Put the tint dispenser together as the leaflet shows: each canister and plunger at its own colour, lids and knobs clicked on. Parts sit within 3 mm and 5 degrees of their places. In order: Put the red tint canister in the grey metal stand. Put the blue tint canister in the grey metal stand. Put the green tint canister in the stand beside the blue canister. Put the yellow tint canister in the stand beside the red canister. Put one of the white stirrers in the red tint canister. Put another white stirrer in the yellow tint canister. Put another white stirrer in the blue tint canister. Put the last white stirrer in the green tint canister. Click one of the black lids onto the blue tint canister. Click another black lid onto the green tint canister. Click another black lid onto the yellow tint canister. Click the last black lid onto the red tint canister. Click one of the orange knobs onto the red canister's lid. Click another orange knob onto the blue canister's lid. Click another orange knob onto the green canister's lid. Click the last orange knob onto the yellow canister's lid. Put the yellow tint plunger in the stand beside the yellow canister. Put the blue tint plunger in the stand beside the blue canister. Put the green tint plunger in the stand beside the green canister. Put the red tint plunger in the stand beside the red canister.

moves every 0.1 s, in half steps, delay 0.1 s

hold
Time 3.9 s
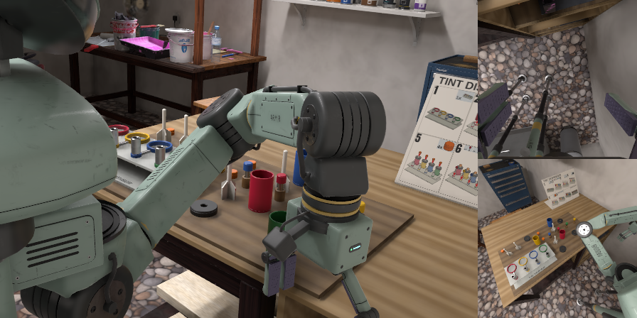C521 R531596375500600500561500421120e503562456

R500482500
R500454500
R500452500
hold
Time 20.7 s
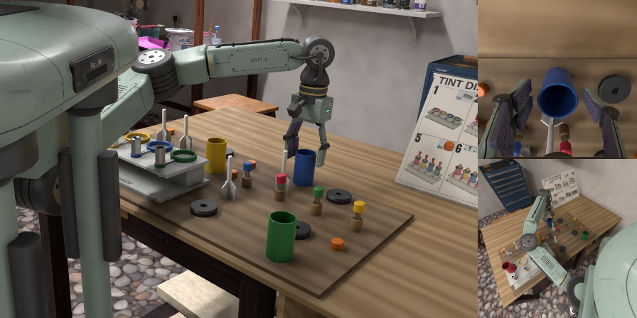C521 R547602531500600500578500437070e458558524

hold
hold
hold
hold
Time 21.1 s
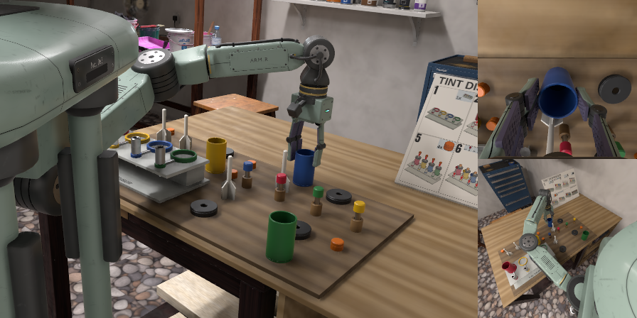C521 R547602531500600500578500437049e458558524

hold
hold
R500496500
R500482500
R500464500
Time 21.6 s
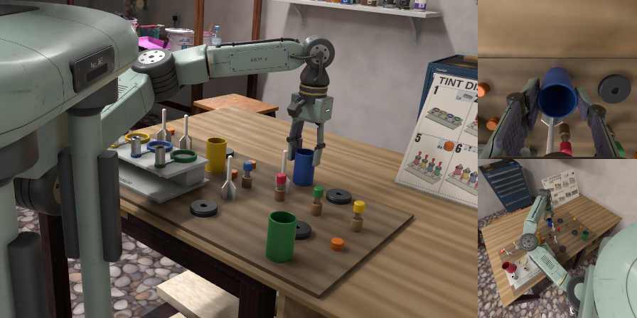C521 R547601531500600500578500437048e458558524

R500444500
R494428501
R471428510e484464489
R447438520e458464502
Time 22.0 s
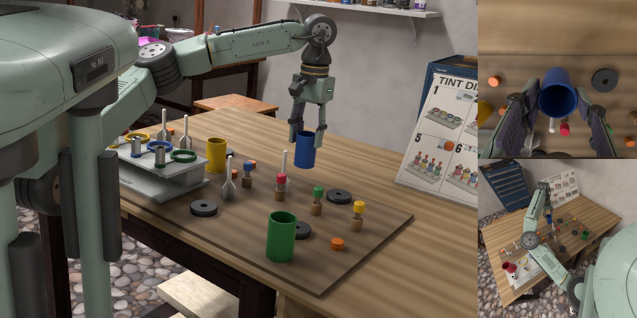C521 R544587531500600500578500437048e458552521

R424452531e436472514
R413460533e422478519
R406468532e416484518
R406474530e417488514
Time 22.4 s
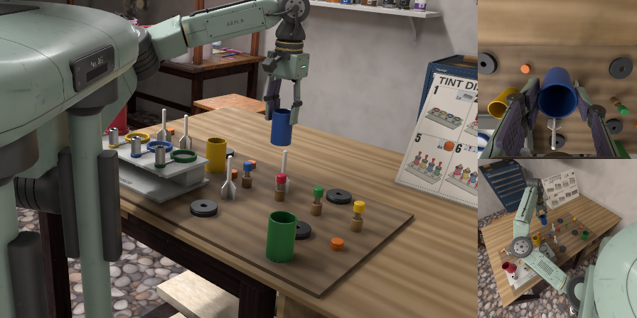C521 R526578538501600500578500437048e442547525

R404478529e414490510
R401480527e414492506
R401484525e413498504
R401488523e413500501
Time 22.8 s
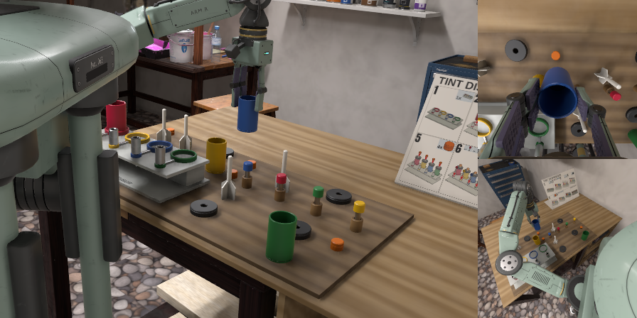C521 R505573544501600500578500437048e422545526

R398490520e414502496
R397492516e411504491
R398496507e412508488
R398500501e411510484
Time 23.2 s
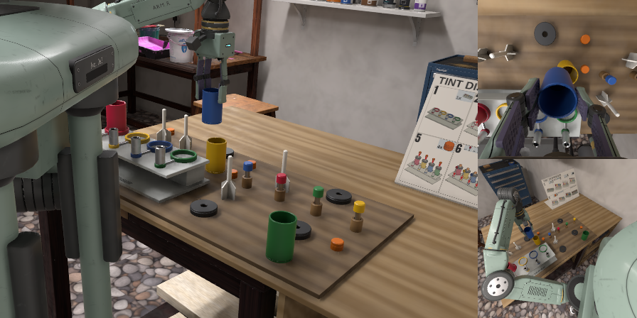C521 R483572547501600500578500437048e403546525

R398506489e408514479
R405514473e412518474
R424522454
R444528440
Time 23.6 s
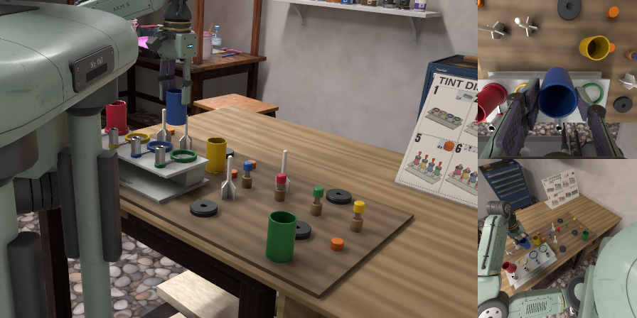C521 R463575541501600501578500437048e383550519

R467524443
R488518458
R498510478
hold
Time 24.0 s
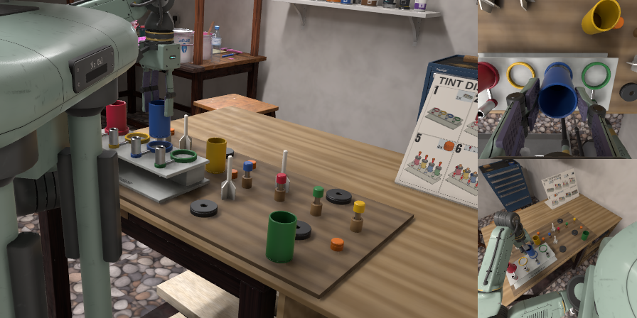C521 R459579532500600500578500437048e377552517

hold
hold
R502518502
R502534502
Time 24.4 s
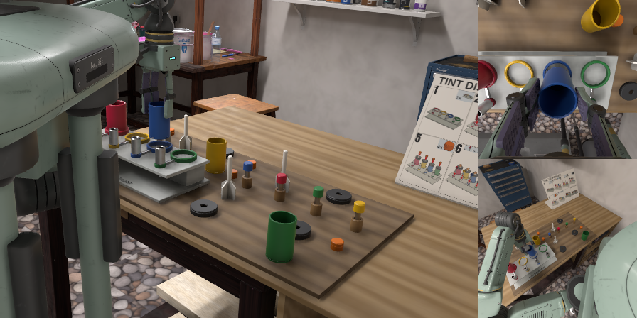C521 R459580532500600500578500437048e377553517

R500534500e492512502
R500526500e491506498
R500518500
R500512500
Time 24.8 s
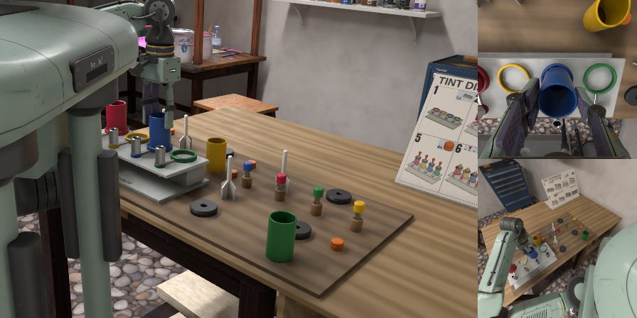C521 R459586532500600500578500437048e375555517

R500506500
hold
hold
R500502500500500500510
hold
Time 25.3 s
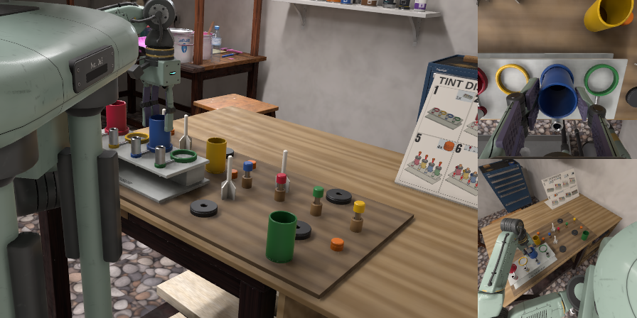C521 R459587532500600500578500437049e375555517

hold
hold
R500490500
R500472500
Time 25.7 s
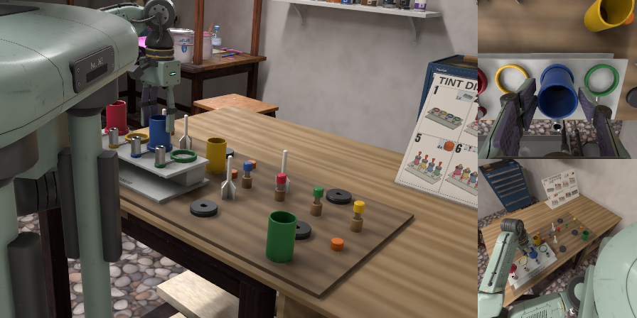C521 R459587532500600500578500437059e375555517

R503456495
R510452488
R527458468
R546474444
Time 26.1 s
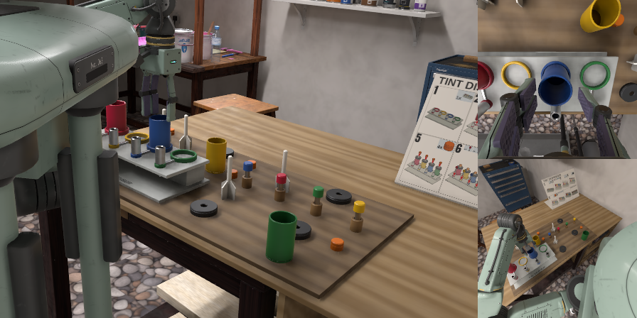C521 R460578530500600500578500437059e379550517

R561490423500500500511e543460500
R566500418e547464503
R566506418e561488523
R565510416e571498529
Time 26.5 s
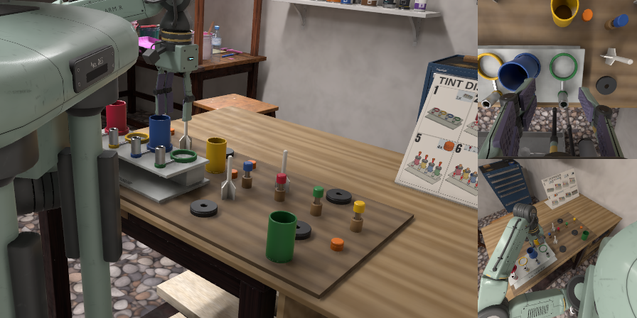C521 R473576514500600501578501437065e390544519

R567514416e581504531
R567516416e592512533
R566516418e597514530
R567518416e608516524
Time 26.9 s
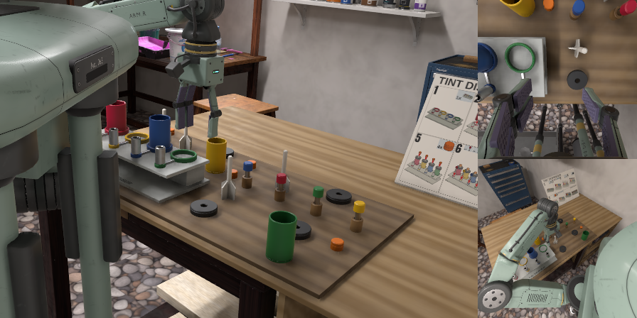C521 R488579496500600501578501437070e410545525

R567518416e606508512
R566518418e607510504
R567518416e609508495
R566520418e612516489
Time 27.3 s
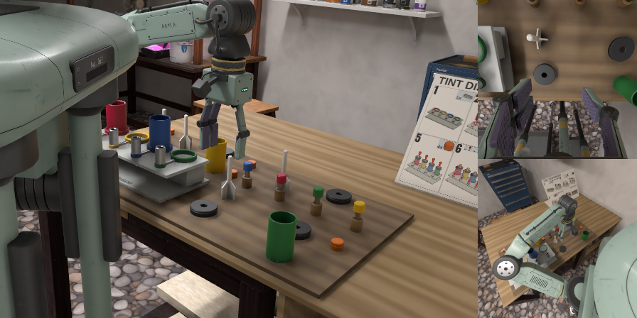C521 R502583478499600501578501437070e434546526

R566520418e606508478
R566520418e605512472
R565520416e605518465
R564522420
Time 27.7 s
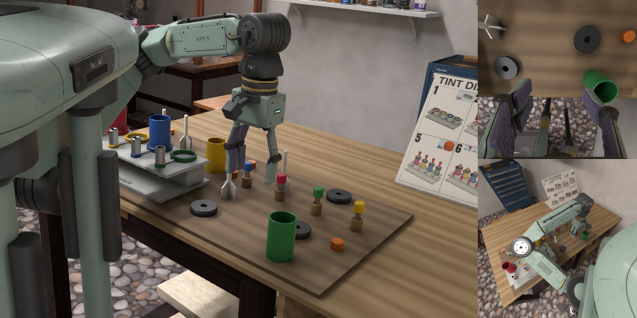C521 R517587459499600500578501437070e458549520

R555518435
R540512454
R523506473
R508502490
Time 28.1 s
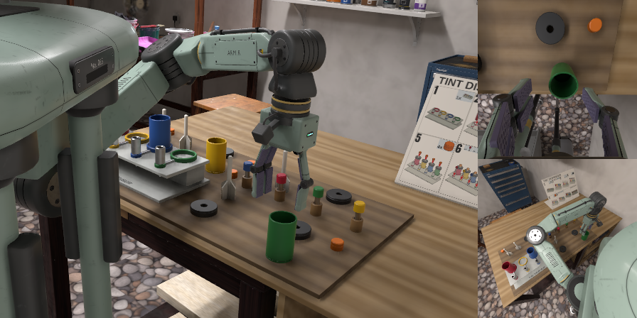C521 R527590446499600500578501437070e469549512

hold
R500500502
hold
hold
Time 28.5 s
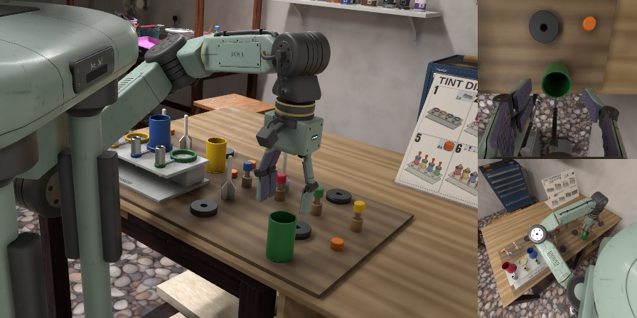C521 R527590446500600500578500437070e469549512

R500514502
R500530502
R500544502
R498548500
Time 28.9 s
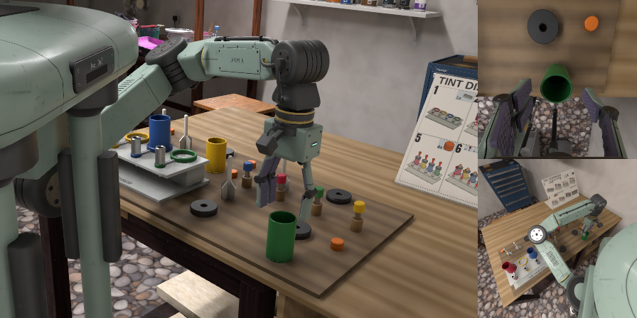C521 R528596446500600500578500437070e470551514

R498538500
R500524500
R500512500
hold
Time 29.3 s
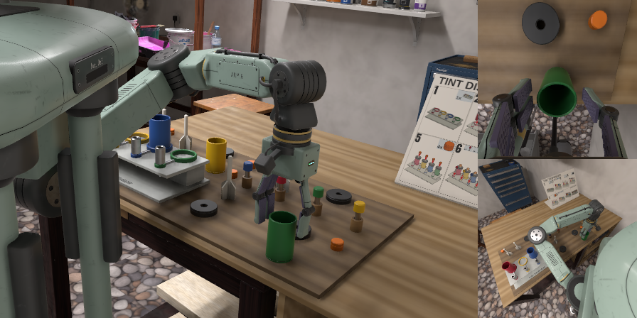C521 R527602446500600500578500437070e470554515

hold
R500500500500500500469
hold
hold
hold
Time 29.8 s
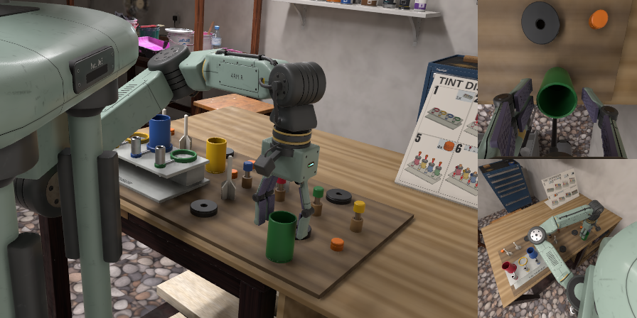C521 R527602446500600500578500437062e470554515

hold
hold
hold
hold
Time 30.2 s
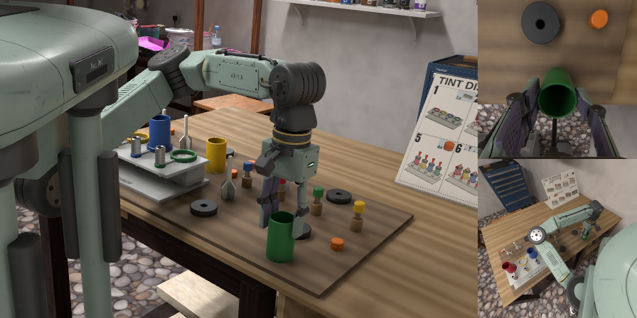C521 R527602446500600500578500437048e470554515

R500496500
R500480502
R497462507e489480498
R482442524e471474506
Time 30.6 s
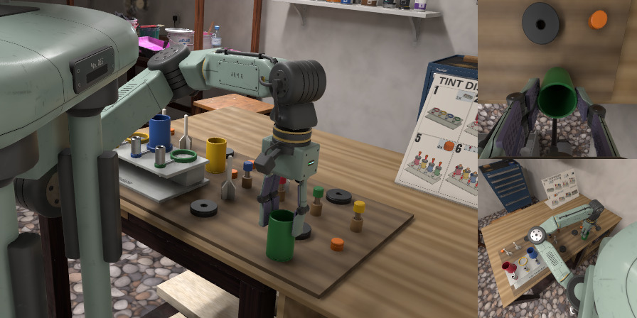C521 R527600446500600500578500437048e469552515

R468430543e454478517
R455434562e440486528
R449444573e431492534
R444454578
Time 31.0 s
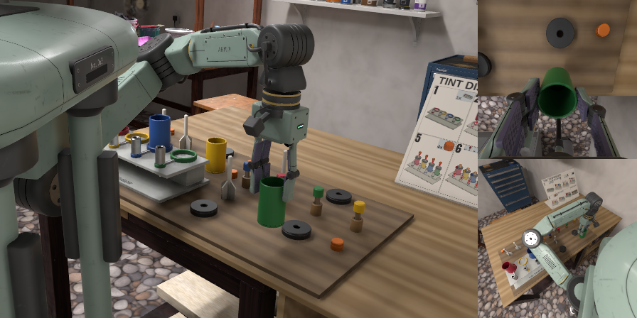C521 R520586457501600500578499437048e457549520

R441458583
R441466583
R439472587
R437478587e410506521
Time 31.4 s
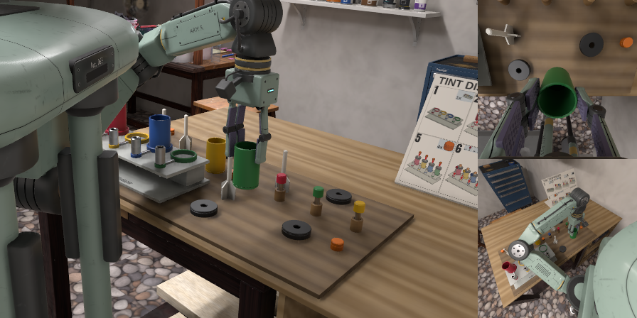C521 R507577474501600500578499437048e440552528

R436480590e399496513
R435484588e395492506
R437490585e400498501
R435498588e399502495
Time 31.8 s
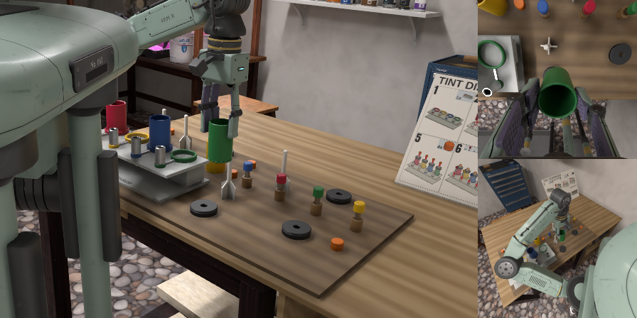C521 R493573494501600500578499437048e417552530

R437504587e404502488
R441514585e406496479
R446522578e419506483
R458524557e440506485
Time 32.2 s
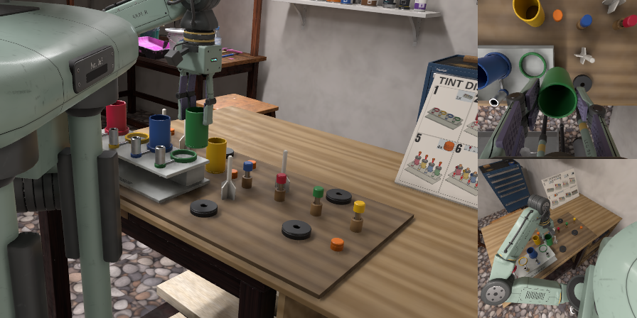C521 R480575512500600500578500437048e397553527

R473522538e456496484
R487512519e477492488
Re493496495
hold
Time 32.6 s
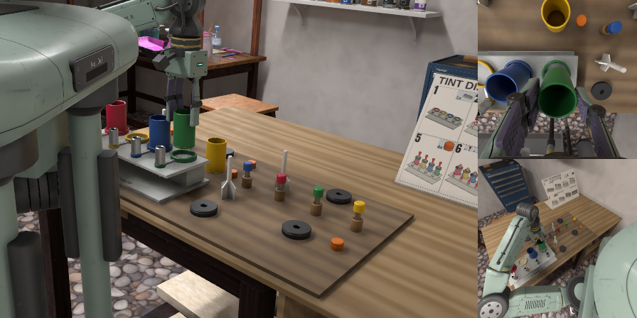C521 R475579519500600500578500437048e391552524

hold
hold
R500516500
R500532502
R500536502
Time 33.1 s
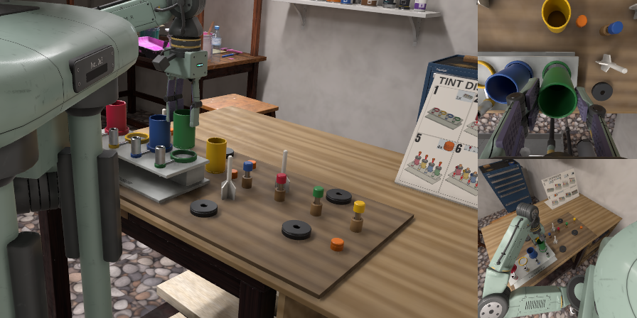C521 R475581519500600500578500437048e391554525

R500528500
R500518500
R500512500
hold
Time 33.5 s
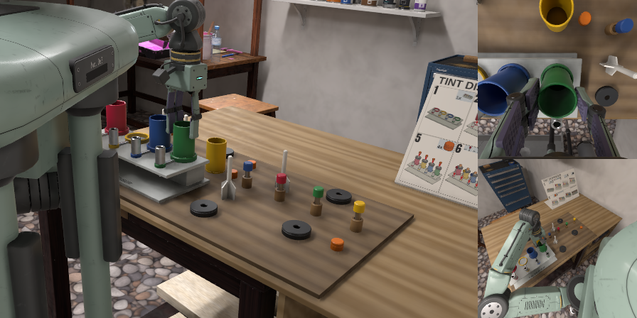C521 R475586520500600500578500437048e390556526

R500502500
hold
hold
R500502500500500500510
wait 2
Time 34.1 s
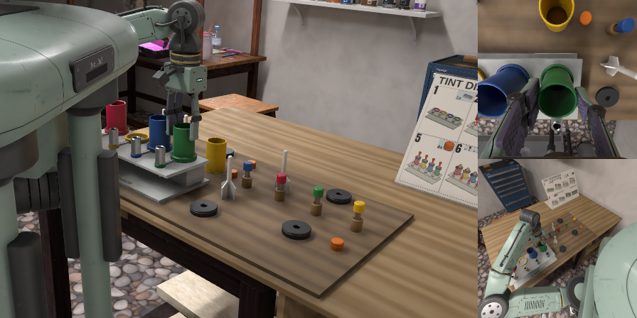C521 R475587520500600500578500437050e390557526

hold
hold
hold
R500490500
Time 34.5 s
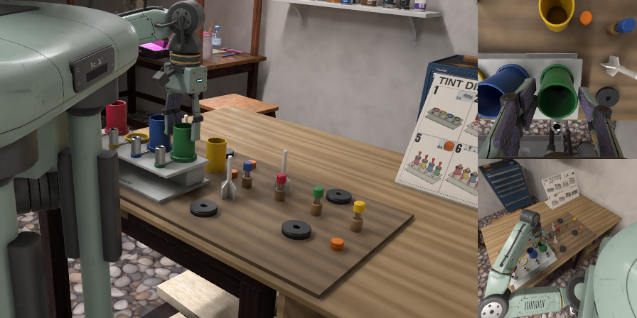C521 R475587520500600500578500437058e390557526

R500476500
R502464502
R503456506
R514462518e520476496
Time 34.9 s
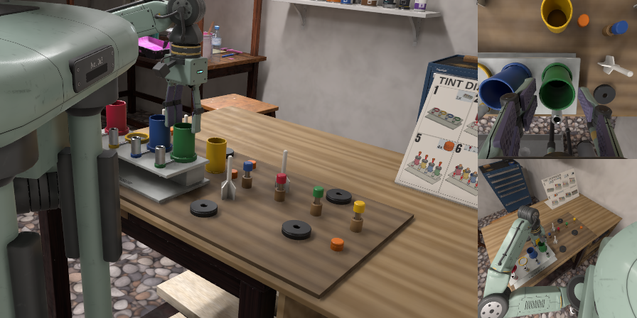C521 R475580520500600500578500437058e392553525

R530482537e531486504
R545508554500500500511e543500514
R553528565e547512520
R551540565e545518520
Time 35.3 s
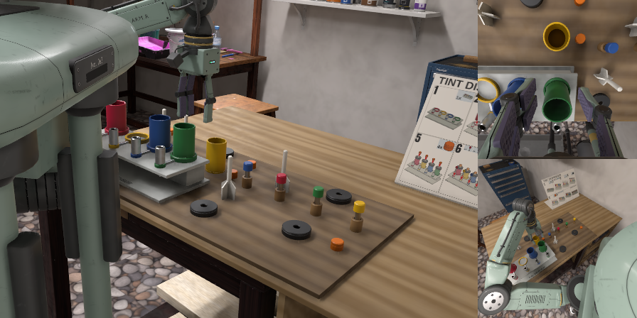C521 R484580531500600499578500437062e400553528

R548548560e540522519
R538546548
R526538532
R513524516
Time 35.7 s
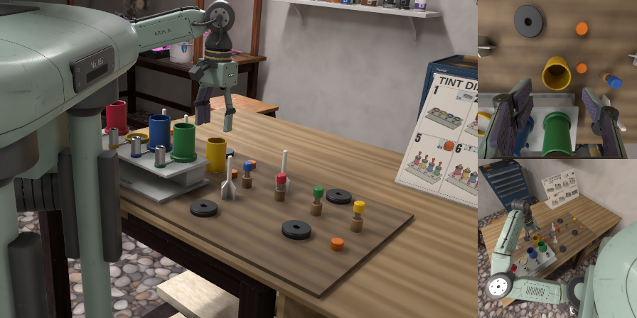C521 R492589541500600499578500437069e407557531

hold
R500502502
hold
hold
R500514500
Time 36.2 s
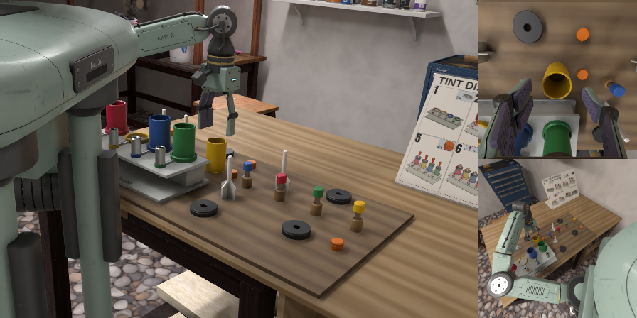C521 R493591542500600500578500437069e408558531

R500530500
R498544500
R498548500
R500540500e493514503
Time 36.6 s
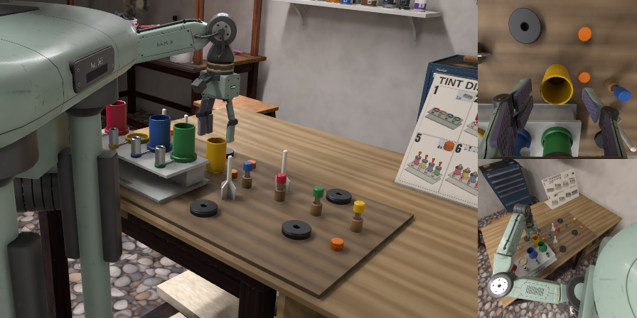C521 R492598542500600500578500437069e406563533

R500524500
R500510500
hold
hold
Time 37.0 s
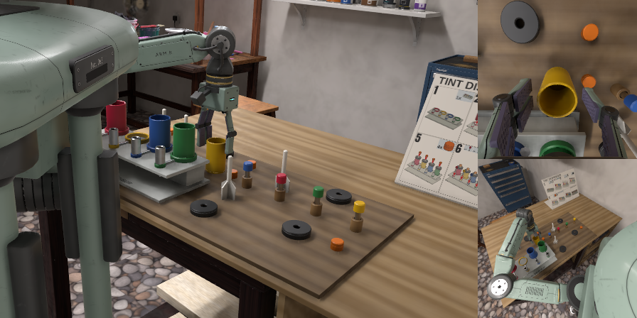C521 R493602542500600500578500437069e405563533

R500500498500500500470
hold
hold
hold
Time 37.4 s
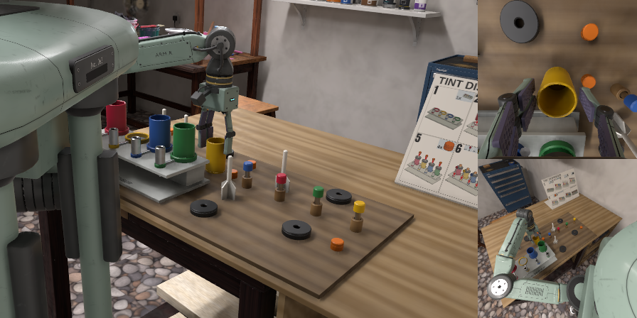C521 R493602542500600500578500437053e405563533

hold
hold
hold
hold
R500492500
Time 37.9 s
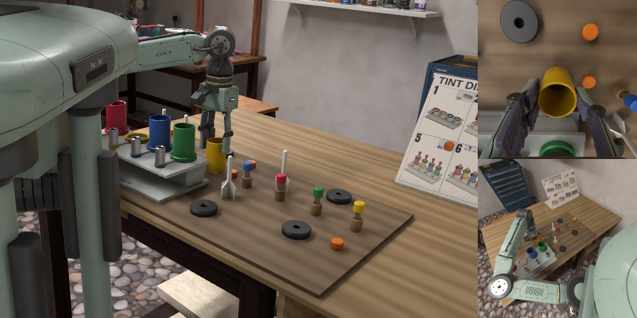C521 R493602542500600500578500437048e405563533

R500476502
R493454503
R481432508
R468420514e487464484
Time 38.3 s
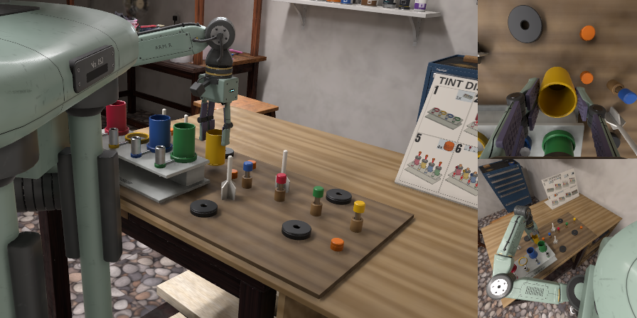C521 R491593543501600500578500437048e405560532

R455418519e480462481
R443420521e473464479
R437428522
R433434523
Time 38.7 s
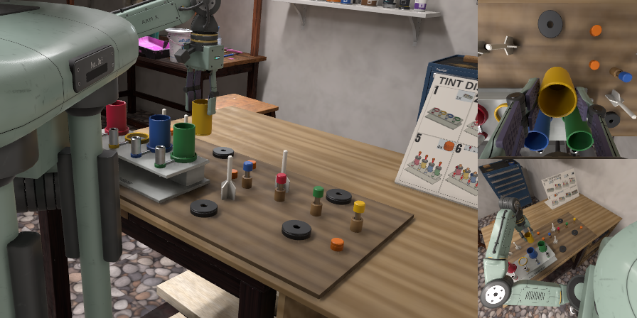C521 R479575547501600500578499437048e399553527

R427440522e460468471
R418448520e447458459
R409460515e440462454
R410484507e433482458
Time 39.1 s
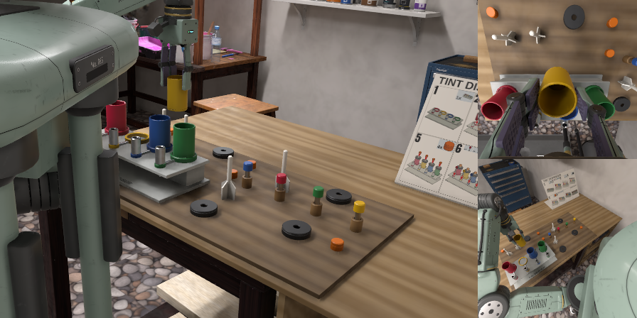C521 R462564551501600500578500437048e388546520

R410512497e426508463
R424540484e428528473
R444560474e435538480
R468560473
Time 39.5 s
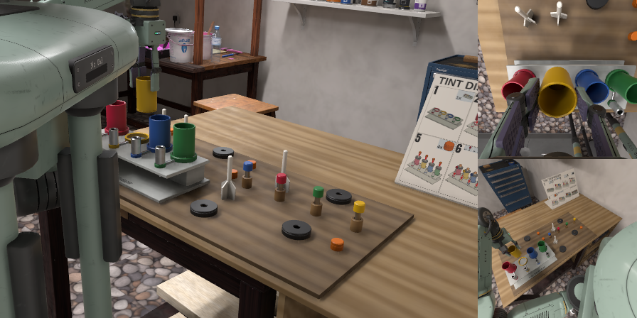C521 R445571548500600501578500437048e372550513

R484548479
R493528487
R497514494
R500502498
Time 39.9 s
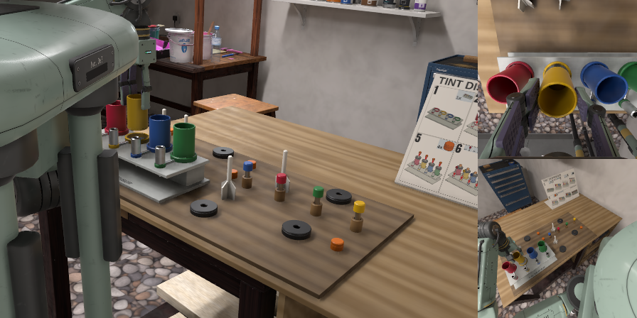C521 R443579545500600500578500437048e368555512

hold
hold
hold
R500516500
R500532500
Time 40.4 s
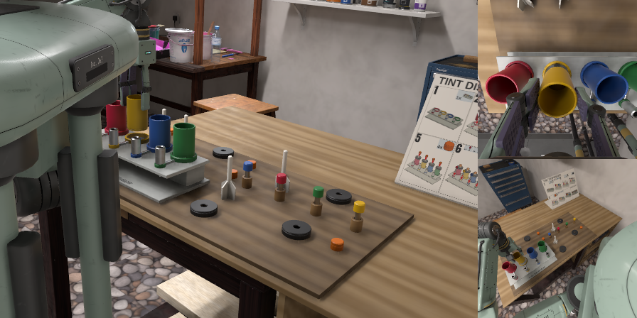C521 R443580545500600500578500437048e367555512

R500534500e491506494
R500528500e491492487
R500518500e493488487
R500512500e496488489
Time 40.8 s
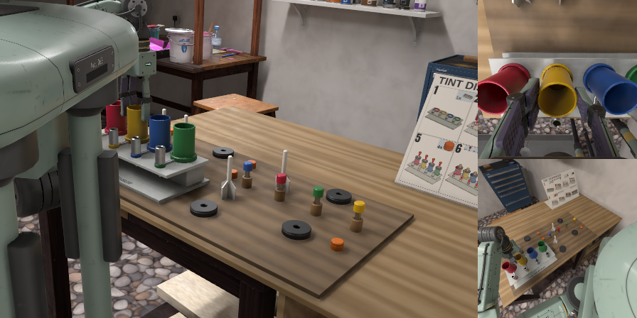C521 R443586545500600500578500437048e366555510

Re497492493
hold
R500502500
hold
R500502500500500500510
